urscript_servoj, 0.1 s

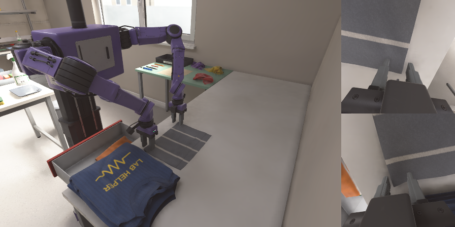R joints 93 12 50 99 -80 -59 21, 404 -32 810, 2 0 -100, 99 -12 2, 40. L joints 100 44 39 107 -85 -52 -19, 430 233 810, 3 0 -100, -99 13 -3, 40. Torso joints 825. Base. Camera 843 -617 1416, -41 76 -50, 88 48 0
servoj([1.6170, 0.2136, 0.8640, 1.7320, -1.4047, -1.0237, 0.3739]) # right
rq_move(147) # right
servoj([1.7379, 0.7607, 0.6807, 1.8746, -1.4907, -0.9142, -0.3230]) # left
rq_move(147) # left
set_torso([0.825])
set_base([0.000, 0.000, 0.0000])

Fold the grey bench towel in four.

servoj([1.5898, 0.1981, 0.8454, 1.7131, -1.4476, -0.9983, 0.3902]) # right
servoj([1.6990, 0.7469, 0.6834, 1.8458, -1.5199, -0.8885, -0.3206]) # left
set_torso([0.827])
